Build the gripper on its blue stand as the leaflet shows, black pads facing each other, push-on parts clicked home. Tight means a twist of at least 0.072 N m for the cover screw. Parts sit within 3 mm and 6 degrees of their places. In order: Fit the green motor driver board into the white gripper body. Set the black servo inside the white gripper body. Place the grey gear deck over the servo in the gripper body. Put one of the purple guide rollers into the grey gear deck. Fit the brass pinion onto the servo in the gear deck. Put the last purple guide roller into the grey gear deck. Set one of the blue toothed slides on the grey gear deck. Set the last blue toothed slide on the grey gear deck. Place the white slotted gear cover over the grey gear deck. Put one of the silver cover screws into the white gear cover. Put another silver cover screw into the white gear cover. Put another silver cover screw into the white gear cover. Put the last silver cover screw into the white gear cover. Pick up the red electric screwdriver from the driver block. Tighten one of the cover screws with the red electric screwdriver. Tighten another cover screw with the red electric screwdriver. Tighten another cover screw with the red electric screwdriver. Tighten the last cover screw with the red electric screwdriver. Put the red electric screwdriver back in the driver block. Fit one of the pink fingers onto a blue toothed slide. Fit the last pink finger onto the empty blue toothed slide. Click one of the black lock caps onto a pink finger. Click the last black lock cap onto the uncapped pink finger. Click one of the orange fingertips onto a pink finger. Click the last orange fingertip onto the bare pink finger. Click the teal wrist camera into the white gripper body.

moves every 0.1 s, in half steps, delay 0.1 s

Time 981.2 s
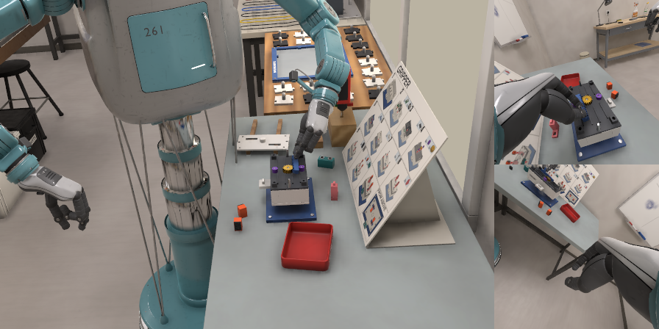C531 R397663478500600500598500480010t515529625i515564625m507544574e327585526 L516672547449586492492505600000t515463624i516445626m507456565e541620646

L501502502499498490500
L492500502500500481500
L490502501500500479500
L491502499499500482500
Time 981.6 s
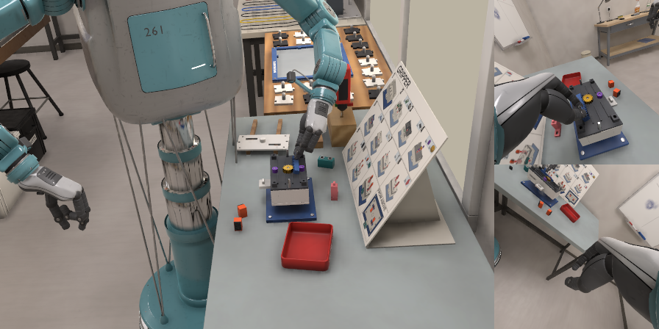C531 R397663478500600500598500480010t515529625i515564625m507544574e327585526 L516672548457590491492506599000t515463624i516445626m507456565e540621647

hold
L498500501501500496500
L500500500
hold
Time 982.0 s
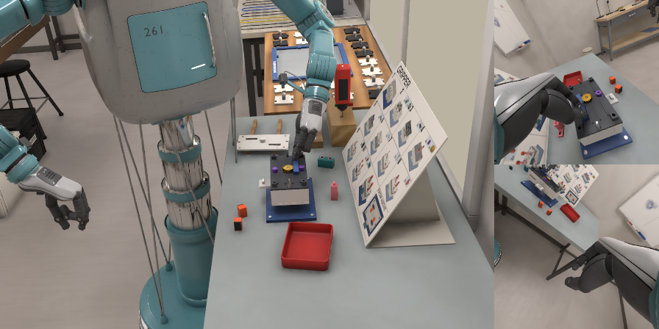C531 R397663478500600500598500480010t515529625i515564625m507544574e327585526 L515672548463592491492507599000t515463624i516445626m507456565e538622647

hold
hold
Lt501495499i500506498
L501500502t500498500i500502500
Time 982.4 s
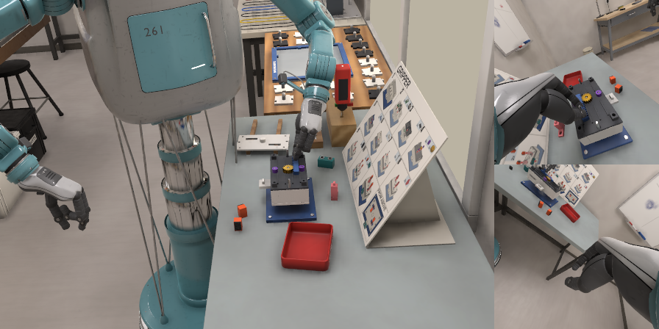C531 R397663478500600500598500480010t515529625i515564625m507544574e327585526 L515672547463593491492507599000t515463624i516445626m507456565e538622647

Lt500501500i500499500
Lt500501500i500499500
Lt500502499i500498499
Lt500502500i500498500
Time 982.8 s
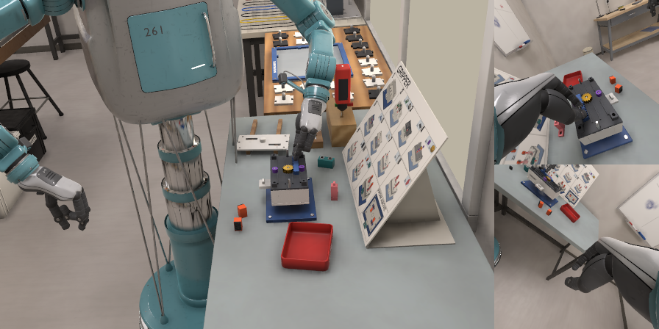C531 R397663478500600500598500480010t515529625i515564625m507544574e327585526 L515672548463593491492507599000t515464625i516443626m507456565e538622648

Lt500505500i499494500m500500502
Lt500504500i499495500m500499503
Lt500502500m500499504
Li500499500m500501506
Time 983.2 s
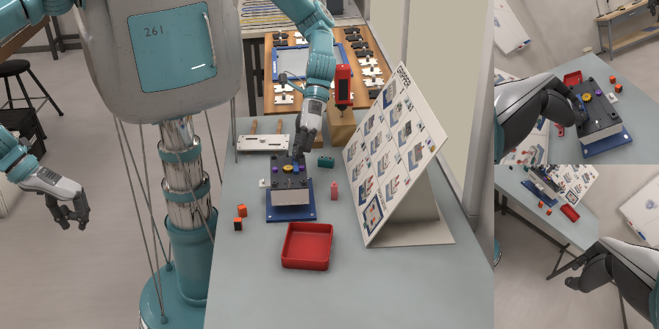C531 R397663478500600500598500480010t515529625i515564625m507544574e327585526 L515672548463593491492507599007t515468624i515438626m507455568e538622648

hold
Lm499501504
hold
Lm500500502
Lm500500501
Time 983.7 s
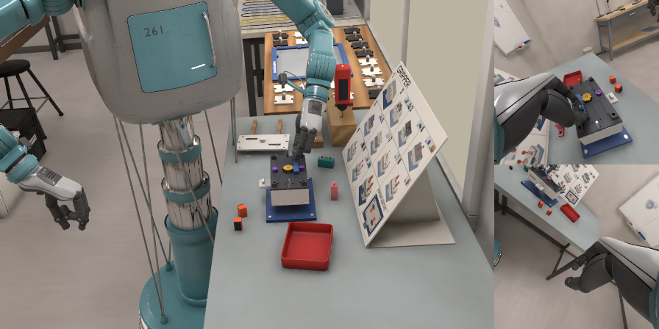C531 R397663478500600500598500480010t515529625i515564625m507544574e327585526 L515672548463593491492507599006t515468624i516438626m506456574e538622648

L500496500
L500480500
L501464502t500502500i499499499
L504460507501506498500t500503500i499497499
L513462515503512497500t500503500
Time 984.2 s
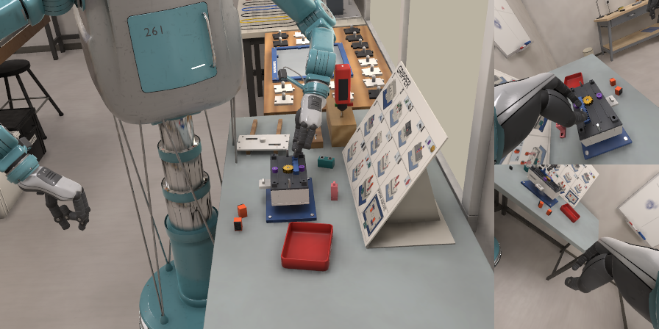C531 R397663478500600500598500480010t515529625i515564625m507544574e327585526 L515668548463593491492507599007t515469624i515438626m506456574e540620648

L526466532505518494500i500497500
L538468547503526491500
L545472559503530489500
L554474565503532489500e548396527
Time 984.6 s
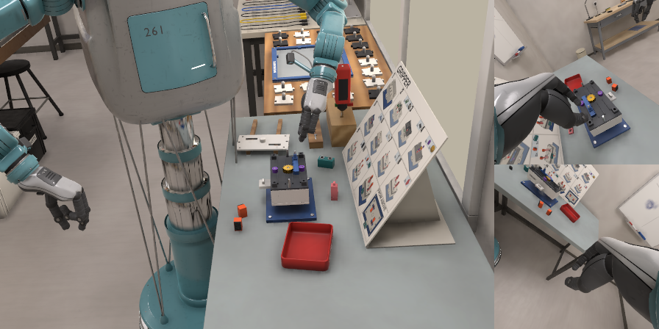C531 R397663478500600500598500480010t515529625i515564625m507544574e327585526 L522660556468595498508505600011t515471624i515435625m506456574e552603652

L557478568503534489500e535400525
L558480566501536489500e516424526
L560484567501536489500e494466533
L561488569499536490500e478500536
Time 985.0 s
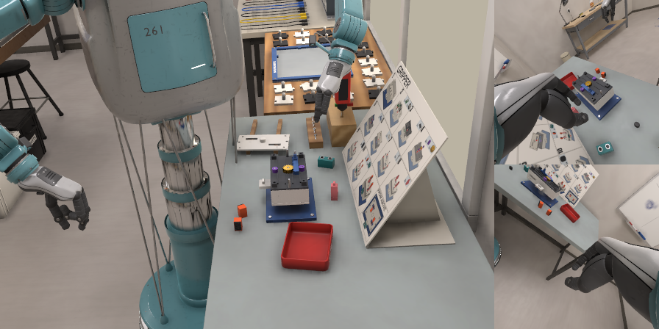C531 R397663478500600500598500480010t515529625i515564625m507544574e327585526 L535655570477597506533502594011t515471624i515435625m506456574e556588658

L564492570499536490500
L567496569499536490500
L569502569499534490500
L571506568497534490500
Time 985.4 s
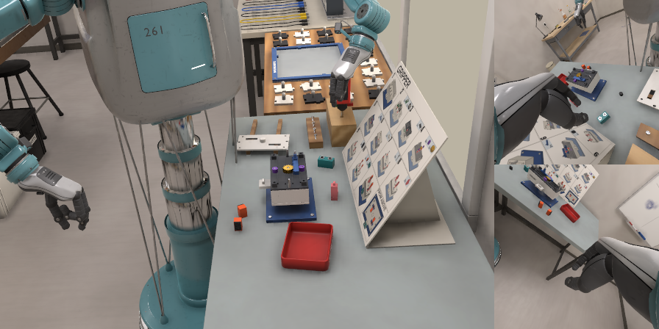C531 R397663478500600500598500480010t515529625i515564625m507544574e327585526 L549654584487599508557501582011t515471624i515435625m506456574e551590664

L571514568498536492500e502496499
L573522567498536492500e510492491
L574532563496536493500e516492483
L572542557496536495500
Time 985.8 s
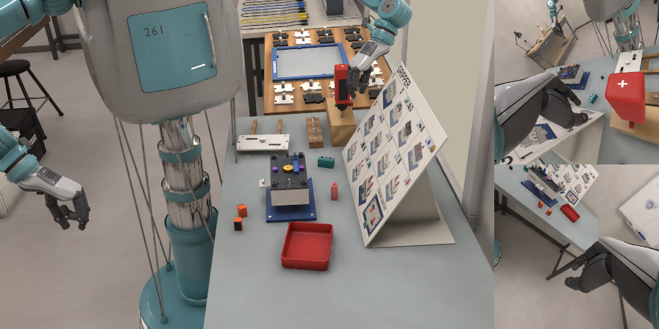C531 R397663478500600500598500480010t515529625i515564625m507544574e327585526 L565657598494600507576500565011t515471624i515435625m506456574e552589663

L568558550496536495500
L563568541496536495500
L551576530494534495500
L537578520494532495500
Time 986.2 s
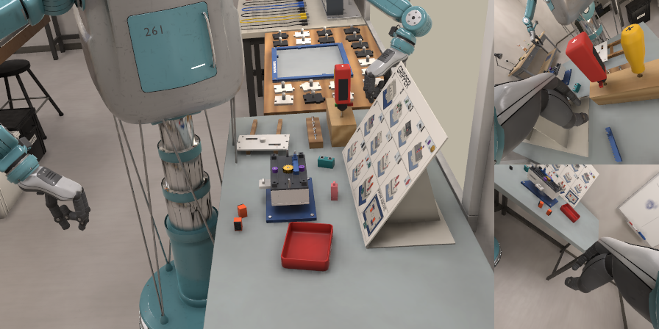C531 R397663478500600500598500480010t515529625i515564625m507544574e327585526 L579669607498600503591500542011t515471624i515435625m506456574e557593653

L518576511497528497500
L507566504498522499500
L502554499499514498500
L501542498
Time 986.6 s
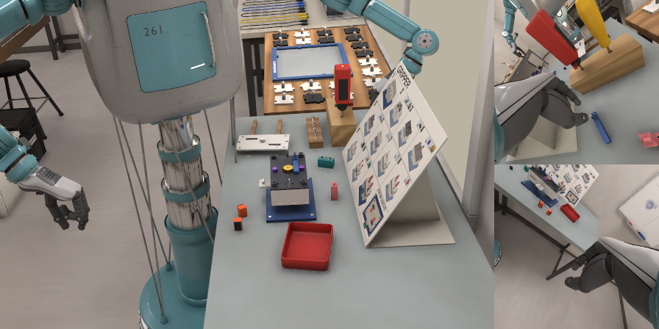C531 R396663478500600500598500480010t515529625i515564625m507544574e327585526 L583683609499600500597501525011t515471624i515435625m506456574e556604642

L502522499
L504502499500500500500
hold
hold
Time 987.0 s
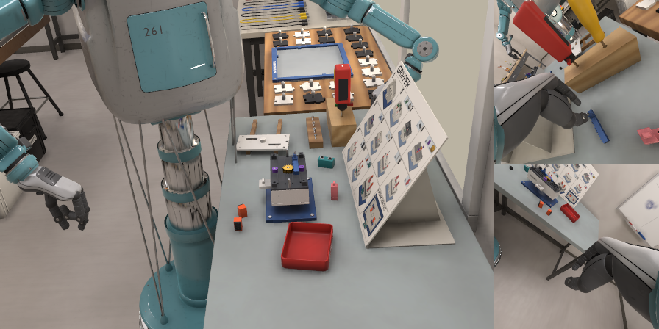C531 R396663478500600500598500480010t515529625i515564625m507544574e327585526 L583685609500600500597500524011t515471624i515435625m506456574e556604641

hold
hold
L498502499
L492502500
L484502501
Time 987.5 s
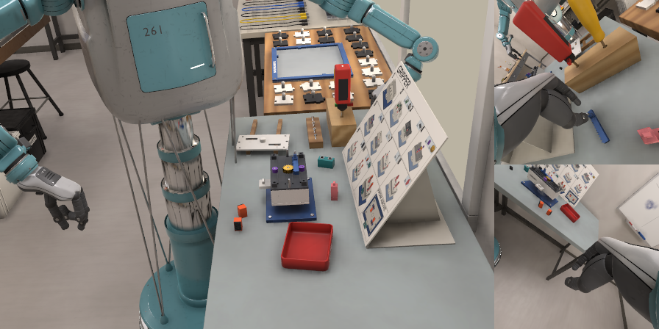C531 R397663478500600500598500480010t515529625i515564625m507544574e327585526 L583685609500600500597500524011t515471624i515435625m506456574e555604643

L484498501
hold
hold
hold
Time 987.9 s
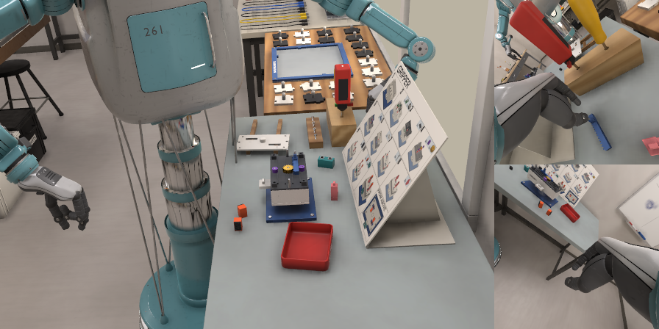C531 R397663478500600500598500480010t515529625i515564625m507544574e327585526 L580685609500600500597500524011t515471624i515435625m506456574e555603645

hold
L500498500502492499500
L500498500503484497500
L500498500503476497500
